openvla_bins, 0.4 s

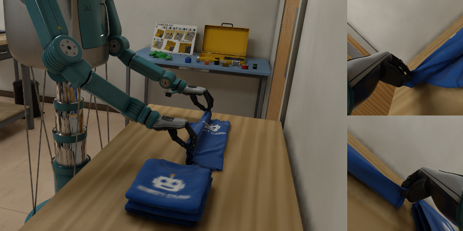R 50 105 1122, 46 87 18, 86 -38 -34, 0, tips 13 45 122, 23 54 124, 5 58 125. L 149 -28 1516, 46 87 18, -86 38 35, 0, tips 17 -43 122, 23 -58 125, 4 -57 124. Base. Camera 535, 7 -94 -34

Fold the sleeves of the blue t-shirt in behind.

149 111 117 127 128 130 0 128 128 128 128 128 128 128 128 128 148 111 116 128 128 128 0 128 128 128 128 128 128 128 128 128 128 128 128
